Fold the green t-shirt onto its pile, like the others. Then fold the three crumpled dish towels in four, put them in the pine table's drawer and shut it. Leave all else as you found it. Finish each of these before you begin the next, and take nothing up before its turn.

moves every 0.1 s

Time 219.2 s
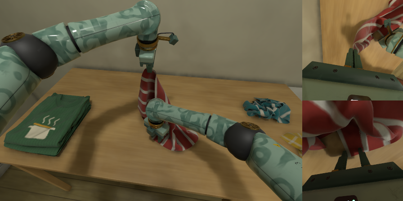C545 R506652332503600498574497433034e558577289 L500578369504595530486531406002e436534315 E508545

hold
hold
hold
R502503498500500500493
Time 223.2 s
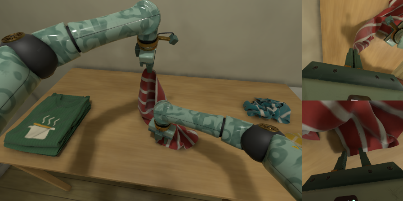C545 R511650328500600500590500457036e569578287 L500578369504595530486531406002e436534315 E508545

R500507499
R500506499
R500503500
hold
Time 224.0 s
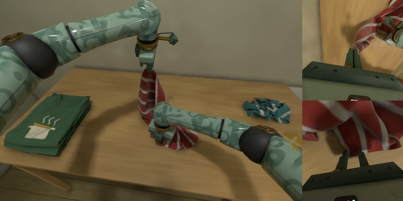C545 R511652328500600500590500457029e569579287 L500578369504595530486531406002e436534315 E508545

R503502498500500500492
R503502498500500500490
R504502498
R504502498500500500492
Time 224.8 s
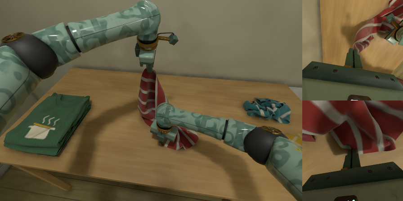C545 R513652327499600500590501457002e571579286 L500578369504595530486531406002e436534315 E508545

hold
hold
hold
R502492498500498499500 L497498499
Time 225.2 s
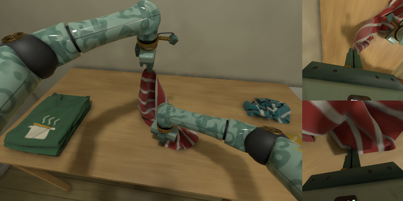C545 R514652326499600500590501457002e572579286 L500577369504595530486531406002e436534315 E508545

R502482498500494499500 L494497497499500500500
R502475498500492500500 L493496496498500500500
R503474498500491500500 L492496495498500500500
R504473498500490500500 L492495494497500500500
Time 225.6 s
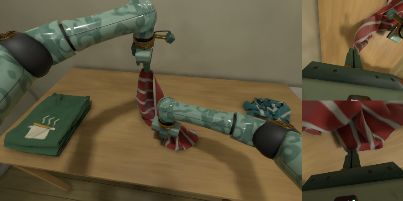C545 R515641325500600501595500468002e575575288 L497576368504596528486528405002e433533315 E508545

R505473498499489500500 L491495494
R506471498499489500500 L490494493497500500500
R508469499500488499500 L489494492497500501500
R510468498500486499500 L489493490497500501500
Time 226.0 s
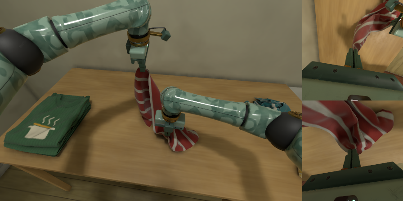C545 R518629325500600501599500485002e580568289 L492574365504597524486524404002e429532314 E508545

R514467498499484500500 L488493488497500501500
R517465497499483500500 L487492487496500500500
R519464497499482500500 L486491486496500500500
R520464497500482500500 L486491485496500501500
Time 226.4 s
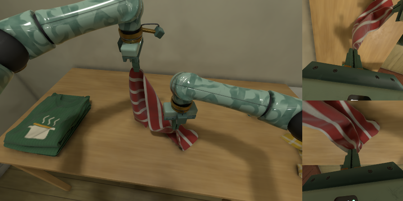C545 R525614324500600500599500511002e588560289 L486571359503598519486519403002e423529313 E508545

R521464497500482499500 L486491485496500501500
R521465497499482499500 L486491485496500501500
R521467496499482499500 L487492485496500500500
R521468496500482500500 L487492485497500500500
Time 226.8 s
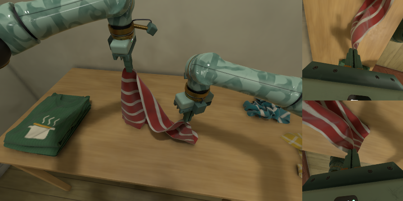C545 R534600322500600501593500537002e596551287 L481567353503599514486514402002e417526311 E508545

R521469497500481500500 L487493485497500501500
R519471497499482500500e513488493 L489493486497500501500
R517473497499483499500e511490494 L490494488497500501500
R517475498500484499500 L490495488497500500500
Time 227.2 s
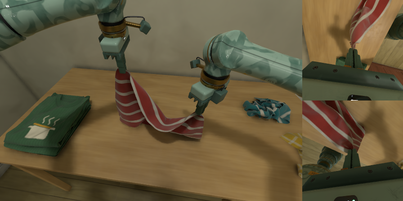C545 R542588321500600500580500560002e603545284 L476565348501599510485510402002e412524309 E508545

R516476498500484500500 L490495488497500500500
R515476497500484500500 L491495488497500501500
R515478497500484499500 L491496488497500501500
R515478498500484499500 L491496489497500500500
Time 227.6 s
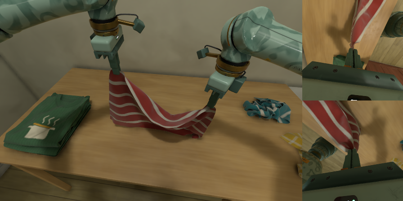C545 R549578320500600501564499577002e607540281 L472563343501600507485507401002e408522306 E508545

R514479498499485500500 L491496489497500500500
R514479497499485500500 L492496489
R515480497500485500500 L493496489498500501500
R515481498500485500500 L492496490
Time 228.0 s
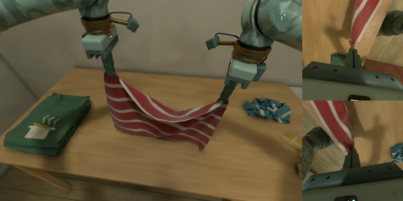C545 R555569319499600500545500589002e610536278 L468561339500600504485504401002e405520304 E508545

R513483498500485499500 L493496490498500500500
R512483498500485499500e506488493 L493497490498500500500
R513484498500485500500e507484491 L493497490498500500500
R513485497500486500500e508485490 L494498490498500500500
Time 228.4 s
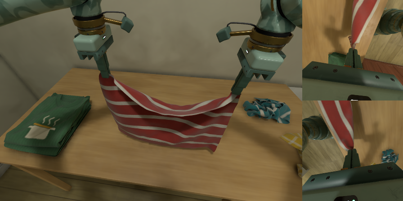C545 R561563319500600500524500597002e613531275 L465561335501600501486501401002e401519302 E508545

R512488497500487500500e506489492 L495498491
R507493499500492500500e504494495 L497499495499500501500
R502496499500497500500 L499499498
hold
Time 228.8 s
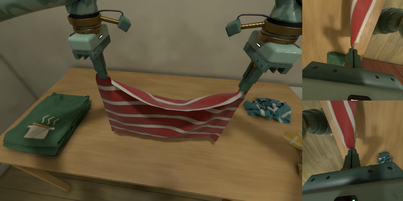C545 R563559318500600500514500599002e615527273 L464559333500600500486500401002e400518301 E508545

R500499500
hold
hold
hold
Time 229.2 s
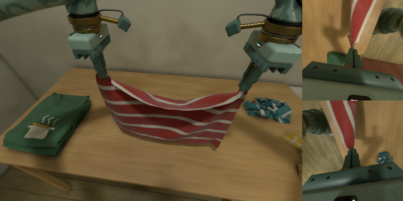C545 R563559318500600500515500599002e615527273 L464559333500600500486500401002e400518301 E508545

hold
hold
hold
hold
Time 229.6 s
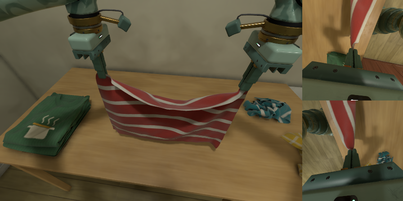C545 R563559318500600500515500599002e615527273 L464559333500600500486500401002e400518301 E508545

hold
hold
hold
hold
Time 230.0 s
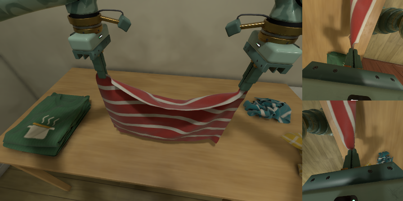C545 R563559318500600500515500599002e615527273 L464559333500600500486500401002e400518301 E508545

hold
hold
hold
hold
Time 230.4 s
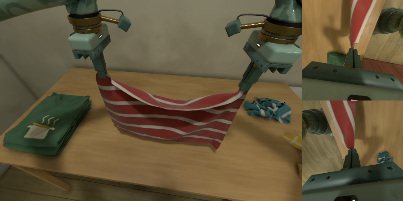C545 R563559318500600500515500599002e615527273 L464559333500600500486500401002e400518301 E508545

hold
hold
hold
hold
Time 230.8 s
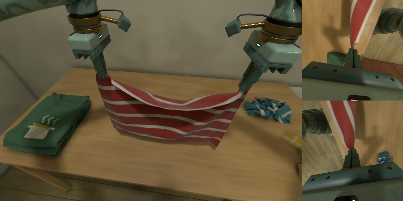C545 R563559318500600500515500599002e615527273 L464559333500600500486500401002e400518301 E508545

hold
hold
hold
hold
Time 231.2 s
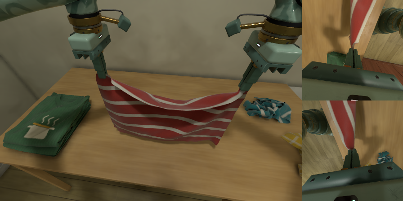C545 R563559318500600500515500599002e615527273 L464559333500600500486500401002e400518301 E508545

hold
hold
hold
hold
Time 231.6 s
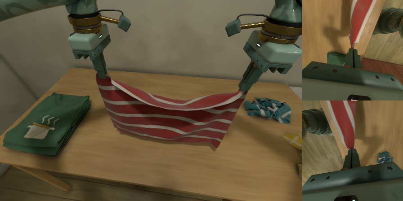C545 R563559318500600500515500599002e615527273 L464559333500600500486500401002e400518301 E508545

hold
hold
R506500519503500499500 L499499520502500499500
R513500538505500499500 L498499540505500499500
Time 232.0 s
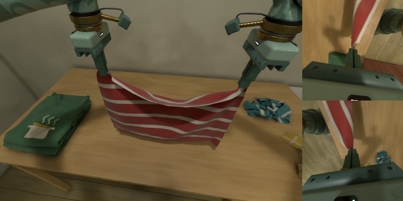C545 R565559324501600502515498599002e614528274 L464559339501600502486502401002e401519302 E508545

R515500545505500499500 L498501547505500500500
R514500542506500499500 L498501544505500500500
R512500536507500499500 L498500538506500499500
R510499532507500499500e487513512 L498499534506500499500
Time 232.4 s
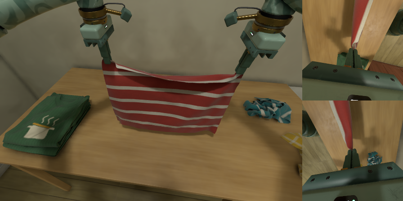C545 R570559340501600509515491598002e609531279 L463559356502600509486509401002e407522306 E508545

R509499528506500499500 L499500529506500499500
R508501524505500499500 L499500525505500500500
R505501517504499499500 L500501518505500500500
R503500512504500499500 L500501512505500500500
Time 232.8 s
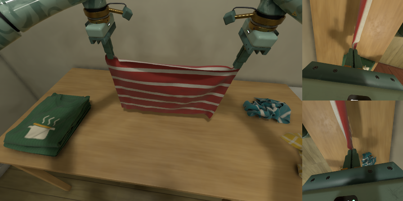C545 R573560350502599515514485598002e604536283 L464561366502599515486515402002e411525308 E508545

R502503507504500499500 L500504507504500499500
R501508505504500499500 L500507505504500499500
R501513503503500499500 L500513503
R501516501502500500500 L500517501502500500500
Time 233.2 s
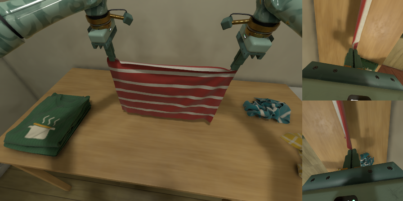C545 R574565352503598520514480597002e604539283 L464565368503598519486520403002e411528309 E508545

R499517494 L499517494
R498516486501500500500 L498516486
R496515475 L496515475
R496516468 L495516468
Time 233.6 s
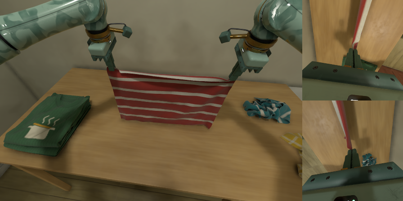C545 R573571346503598521514479597002e609545279 L463571363503598520486521403002e405532307 E508545

R495517464 L495517464
R495519463e518512481 L495519463
R495521463 L495521464
R495523464498500500500 L495523465498500501500
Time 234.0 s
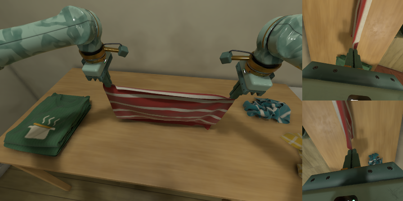C545 R570581330503598521514478597002e617550271 L461581346503598521486521403002e395535302 E508545

R495525464496500500500 L495524464496500501500
R495526464495500501500 L495526463496500500500
R495526464495500501500 L495526464496500500500
R495525465495500501500 L495525465495500501500
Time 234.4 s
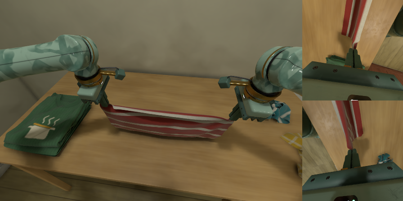C545 R568592315502599516515484598002e622554264 L458592331503599516486516402002e389540297 E508545

R495523467496500500500 L496523467495500501500
R496522469496500500500 L496522470495500501500
R496522471495499501500e504512488 L496522471495500501500
R496521472495499501500e503513489 L496521472495500501500
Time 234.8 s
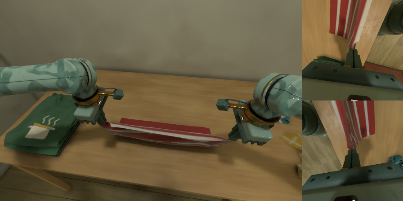C545 R566601302501600509514490599002e625558258 L457601318501600509485509401002e386543294 E508545

R496520473495500501500 L496520473495500501500
R496519474495500501500 L496519474495500500500
R497519476494500501500 L497519476495500500500
R497517478495500500500 L497517478495500501500
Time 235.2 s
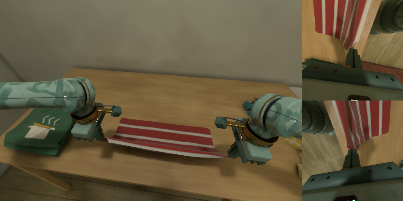C545 R565609292500600503514497599002e626561253 L455609308501600503485503401002e384547292 E508545

R498511486497500500500 L498510487
hold
L500500499499500500500
hold
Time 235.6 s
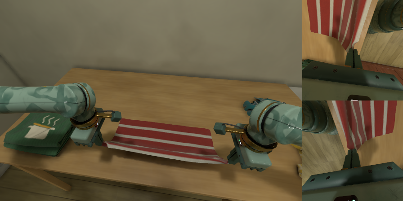C545 R564611289500600500515500599002e627563252 L455611305500600500485500401002e383549291 E508545

hold
hold
hold
hold
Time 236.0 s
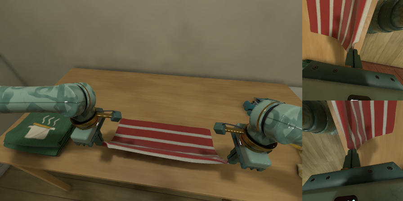C545 R564611289500600500515499599002e627563252 L455611305500600500485500401002e383549291 E508545

R502504511498500500500 L501504511499500500500
R504508521496500500500 L502509522497500501500
R505512527496500501500 L503512527496500501500
R505513527497500501500 L503513527496500500500
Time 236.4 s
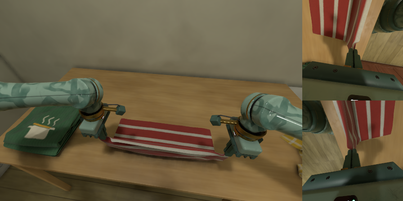C545 R566615298499600495514505599002e624564255 L456615314499600495485495401002e387550294 E508545

R504515526497500500500 L503514526496500500500
R504516527497500500500 L503516527497500501500
R504519529496500500500 L503519529497500501500
R505521530497500501500 L504521530497500500500
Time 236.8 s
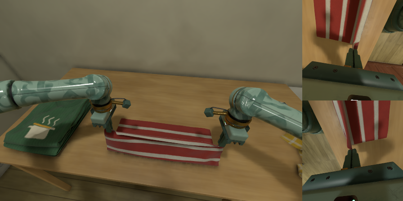C545 R567623310499599488514512598002e618568262 L457623326498599489485489402002e393554299 E508545

R505524530497500500500 L504524531497500500500
R505526530497500500500 L504526530497500501500
R505526528497500500500e476516514 L503525528497500501500
R505524525498500500500 L503523525497500500500
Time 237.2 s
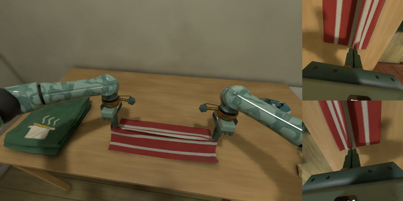C545 R569634322497598483514517597002e609575269 L459634338498599483486483403002e404560304 E508545

R504520522498500500500 L503521522497500500500
R503518519498500500500 L502518519498500501500
R503516517498500500500 L502516517498500501500
R502516516498500500500 L502515516498500501500
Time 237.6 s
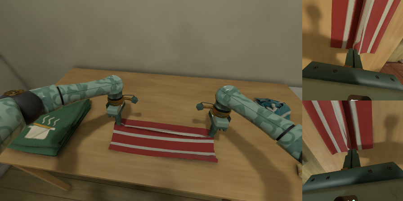C545 R571642331497598479514522597002e600578274 L461642347497598478486478403002e414565307 E508545

R502514514498500500500 L502514514498500501500
R502513512498500500500 L501513513498500500500
R502511510498500500500 L501512511498500500500
R502509508498500500500 L501510508498500501500
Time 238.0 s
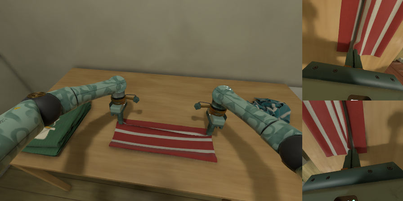C545 R571647336496597475514525596002e591579280 L461647352497597474486474404002e425569308 E508545

R502505504
hold
hold
hold
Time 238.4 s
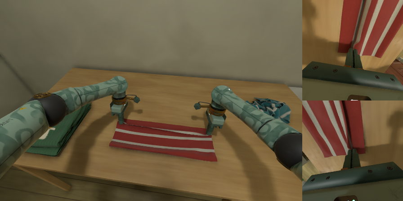C545 R572648336496597475514526596002e589578281 L461648353496597474486474405002e428570309 E508545

R500499501501500499511 L500500501502500500511
R500499503503500499520 L500500502504500499520
R500499504505500499500 L500499503505500499500
R501499505506500499504 L500499505505500499504
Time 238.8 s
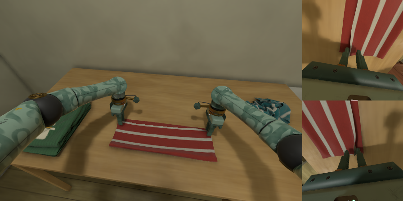C545 R572648338497598480515521597026e590579280 L461648354497598480486479403026e425570308 E508545

R501500506506500499500 L502499507506500499500
R501500507506500500500 L502500507507500499500
R501500510508500499500 L501500510508500499500
R502500513510500499500 L501501512510500499500
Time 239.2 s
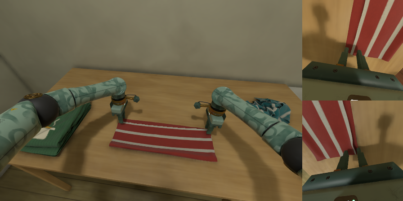C545 R572648342499599490515510598026e592579279 L462648358499599490486490402026e423569308 E508545

R503501515511500498500 L502501515511500498500
R503501516512499498500 L502501517511500498500
R502501515510499499500 L502500515510500499500
R501499511507500499500 L502499511507500499500
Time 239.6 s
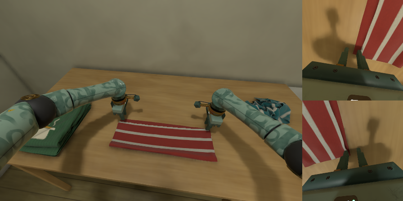C545 R573649348501600505514495599026e593580277 L463649364501600505485505401026e421570307 E508545

R501496506 L501496506504500499500
R501492502502500500505 L500492503502500500505
R500486501501500500500 L500486501
R500481500500500500508 L500481500500500500506
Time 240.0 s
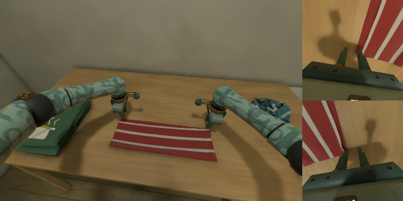C545 R573645349501600507514493599036e595579277 L463645366501600507485507401036e419568307 E508545

R499476500 L500476500
R500475500 L500475500
R500483500 L500483499
hold
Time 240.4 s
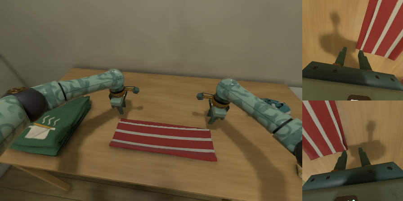C545 R573637350501600507514493599036e597576278 L463637366501600507485507401036e417564308 E508545

hold
hold
R499499495499508500500 L496495495499495500500
R499499489498515500500 L491490490499490500500
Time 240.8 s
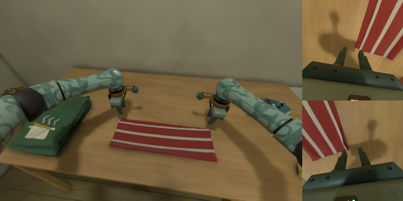C545 R573637348502600506522494597036e597576277 L462635364501600506490506401036e416564308 E508545

R498500486498518501500 L489487488500489500500
R498500487498518501497 L489488487500489500500
R498500488498519501500 L489488487499488500500
R498500488498518501500 L489488488498488500500
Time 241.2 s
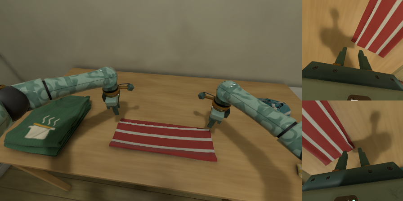C545 R572637343502600503547497588033e600577275 L457630359500600506508506400036e408561306 E508545

R498501488498518501500 L489488488499488500500
R498501488499518501500 L489488487499488500500
R498500489499517501500 L488488487499488500500
R499500489499517501500 L489488488499488500500
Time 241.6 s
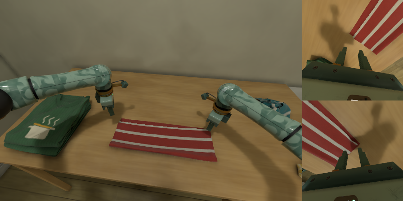C545 R572637338501600501568499573033e603577273 L452625354499600505525505403036e401557303 E508545

R499501490499517501500 L489488488499488500500
R498501491499517501500 L489488488499488500500
R498501491500517500500 L489488487499488499500
R499502491500517500500 L489488487499488499500
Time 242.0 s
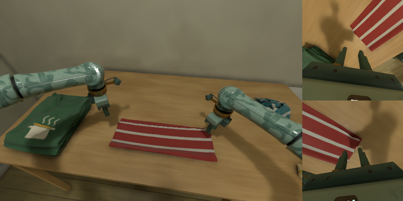C545 R571638334500600500585500553033e605578271 L448620349499600504542504410036e395554300 E508545

R499503491500518500500 L489488488499489500500
R499503492500518500500 L490489488499489500500
R499503492500518500500 L491490488499489500500
R499504492500518500500 L490489489499489500500
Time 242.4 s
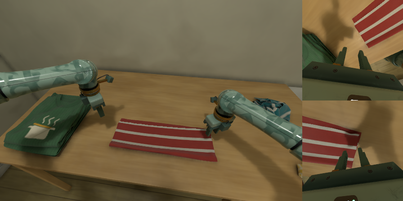C545 R571639331500600500596500528033e607578269 L443616344498600503557503418036e390550297 E508545

R499505492500518500500 L490489489499489499500
R499506493500518500500 L490489489499489499500
R499506493500518500500 L490488488499489500500
R499507493500517501500 L489488488499489500500
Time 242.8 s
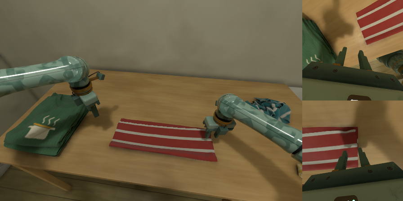C545 R570642328500600500600500502033e608579267 L439611340499600502570502428036e385547293 E508545

R499508494500514501500 L489488487499488499500
R499508495500511500500 L489488487499488499500
R499508496500508500500 L489488487499488500500
R500509497500505500500 L489488488499488500500
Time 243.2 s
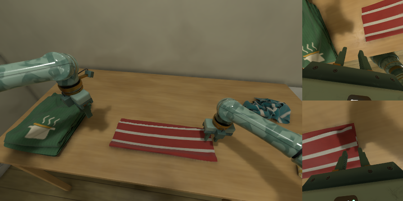C545 R570646326500600500599500486033e608581265 L434606334499600501581501442036e380544287 E508545

R501510499 L490489488499488499500
R500510500 L491490489500489499500
R499511499 L494493493500493500500
R500512499
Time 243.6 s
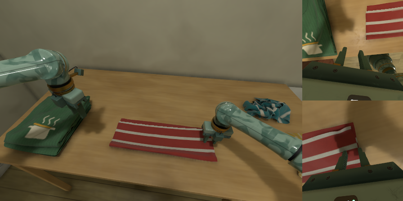C545 R570651326500600500599500486033e607583265 L431603331500600500588500453036e376542283 E508545

R500508500
L500500500
R500502500
hold
R500502500500500500491
